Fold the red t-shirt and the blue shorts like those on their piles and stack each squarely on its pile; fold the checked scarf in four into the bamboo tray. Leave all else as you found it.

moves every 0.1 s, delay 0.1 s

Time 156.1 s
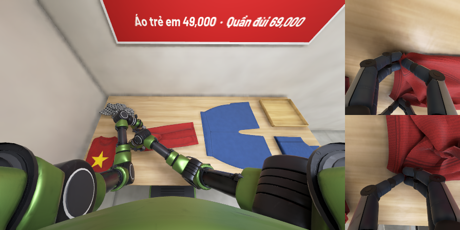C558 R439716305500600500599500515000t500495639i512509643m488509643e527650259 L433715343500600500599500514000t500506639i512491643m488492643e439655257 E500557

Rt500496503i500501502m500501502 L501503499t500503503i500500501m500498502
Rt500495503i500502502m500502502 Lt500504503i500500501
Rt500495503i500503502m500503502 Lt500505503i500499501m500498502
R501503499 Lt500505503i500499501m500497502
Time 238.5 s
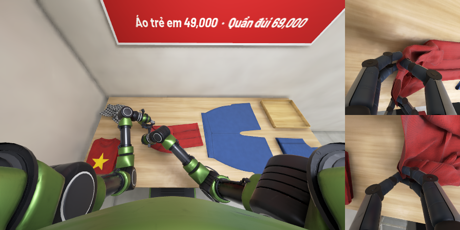C558 R458696310487598516598511517000t500494646i512505647m488503647e547656247 L455696343520598506597480514000t500503640i512491645m488494644e442656253 E500557

R466530494499501496500 L465530494498500494500
R465528494499500496500 L465529494499500494500
R466525494499500497500 L467525494500500495500
R469522494499500497500 L470522494500500496500
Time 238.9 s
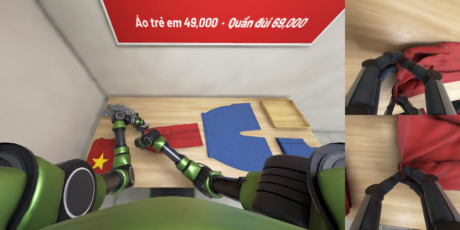C558 R448706308492599514599506516000t500494646i512505647m488503647e540655251 L444706341527596504595473515000t500503640i512491645m488494644e440655254 E500557

R476517495 L475516495500500497500
R482512496 L481512496500500498500
R489506498 L489507497
R495503498500500500500
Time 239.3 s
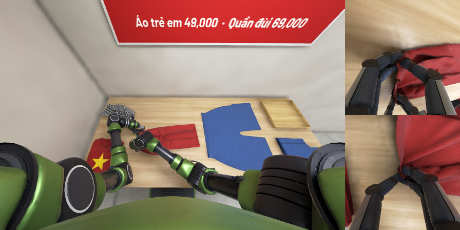C558 R440711307495599514599503515000t500494646i512505647m488503647e533653254 L436711340531595504594469514000t500503640i512491645m488494644e437655256 E500557

hold
hold
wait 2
R498501499500500498500 L497501500501500498500
R495503498500500497500t500531479i500473484 L495502499501500496500
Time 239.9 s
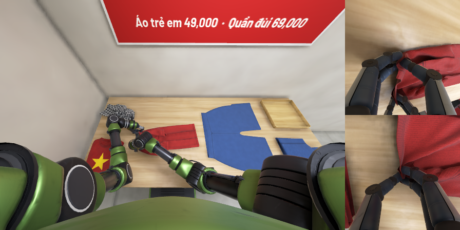C558 R439712307495599514599503515000t500494646i512505647m488503647e531652255 L435712340531595504594469515000t500503640i512491645m488494644e437655256 E500557

R493504498t500522486i500482489m500484490 L493502499t500489494i500514493m500511494
R494504498500501498500t500502496i500499496m500501497 L494502498t500504502i500501499m500498500
R496502499t500488500i500512499m500514500 L496501499t500516505i500491501m500489502
Rt500485501i500513500m500516501 Lt500518506i500490502m500487503
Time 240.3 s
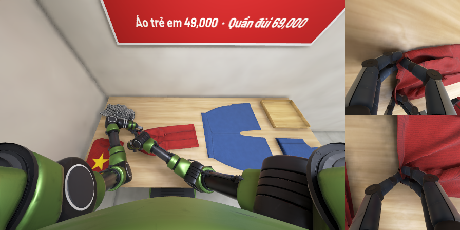C558 R437713307497599514599500515000t500494645i512506647m488504646e529651256 L433713340534594505593466514000t500503640i512491645m488493644e436654257 E500557

Rt500484502i500514501m500516501 Lt500517505i500489502m500488502
Rt500493501i500507501m500507501 Lt500507502i500495501m500494501
R501498499t500499500i500502500m500502500 L501498499t500501500m500499500
Rm500499500
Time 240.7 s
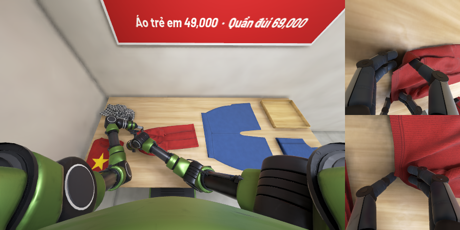C558 R436714307498599514599500515024t500478646i512519647m488520647e528651256 L433713340534594505593466514023t500521646i512481647m488481647e435654257 E500557

R500496499i500499500 L500496499
R499494498 L499494498
hold
hold
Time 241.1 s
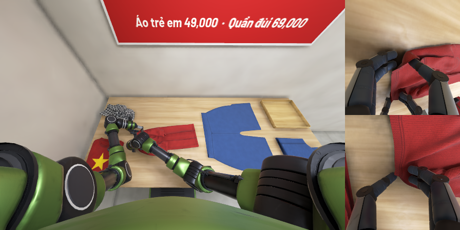C558 R436713307498599514599500515022t500480646i512519647m488519647e528651256 L433712340534594505593466514022t500520646i512481647m488481647e435654257 E500557

L500498499
hold
hold
R501496500 L500497499
R501493499500499501500 L500494499500501501500
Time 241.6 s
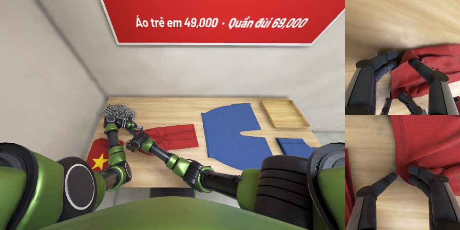C558 R436712306498599514599500515022t500480646i512519647m488519647e528651256 L432712339534594505593466514022t500520646i512481647m488481647e435654257 E500557

R502489499500499502500 L500490499
R504485498500499503500 L499488499500501502500
R505482498500499504500 L499485498500500503500
R507479499501499504500 L498483498500500503500
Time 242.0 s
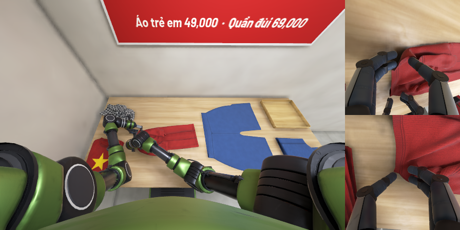C558 R436709306496599513599502516022t500480646i512519647m488519647e529651256 L432709339533594505593467514022t500520646i512481647m488481647e435654257 E500557

R509480499501500504500 L498484498500500503500
R510482499501500503500 L498485499500500503500
R512485499 L499486499499499504500
R514487499500501501500 L499487499499499505500
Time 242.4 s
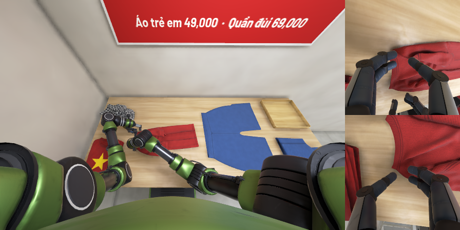C558 R439702306491599514599506516022t500480646i512519647m488519647e532653254 L431704339529595505594470514022t500520646i512481647m488481647e436654257 E500557

R518489499500502500500 L499488499499498506500
R522489500501503499500 L499489498499498506500
R527490500501503498500 L500490498499498506500
R531491500501503498500 L500490498499498506500
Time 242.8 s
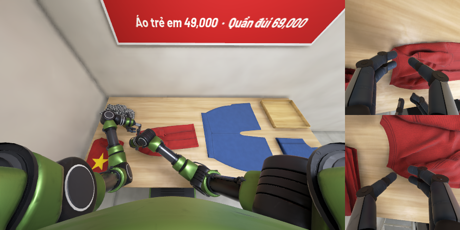C558 R444699306492599515599506514022t500480646i512519647m488519647e536654252 L430701339523597504596476516022t500520646i512481647m488481647e437655256 E500557

R535491500 L500490498499498506500
R539492500500503499500 L500490498499498506500
R544492500500503499500 L500491498499498506500
R548492501500503498500 L500492498499498505500
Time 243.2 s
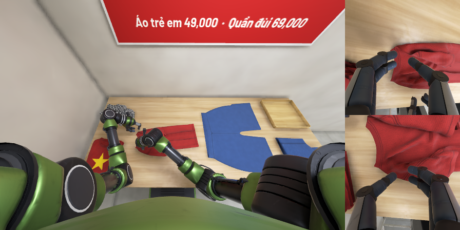C558 R455696307493599516599505511022t500480646i512519647m488519647e543655249 L429698339517599503597483518022t500520646i512481647m488481647e437655255 E500557

R552493501501503498500 L500492498499498505500
R555494501501503498500 L500492498499498506500
R559495501 L500493498499498506500
R562495501501503498500 L501494498499498506500
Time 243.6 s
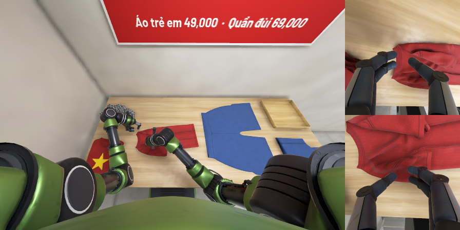C558 R471694308495599516600503508022t500480646i512519647m488519647e552657243 L429695338511599502597489521022t500520646i512481647m488481647e438655254 E500557

R566495501 L501495498499498506500
R567496501500503498500 L501495498499498506500
R566497501500503498500 L500496498499498505500
R560498501 L501497498499499505500
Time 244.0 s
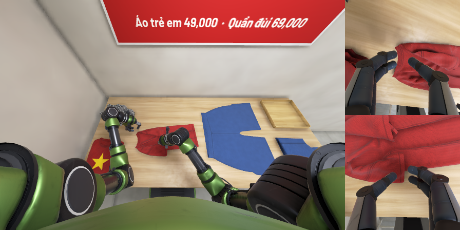C558 R492693309497599517600502505022t500480646i512519647m488519647e560656233 L429694338504600501597495523022t500520646i512481647m488481647e439655254 E500557

R550499501501502498500 L500499499499499504500
R538500501 L501499499
R524500500
L500499499500500501500
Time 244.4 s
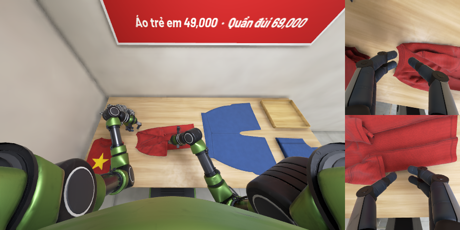C558 R507693310498598517600501503022t500480646i512519647m488519647e562655225 L429694338500600500597500524022t500520646i512481647m488481647e439655254 E500557

hold
hold
hold
hold
R503499500 L506500498500497500500t500505500i500495500m500495500
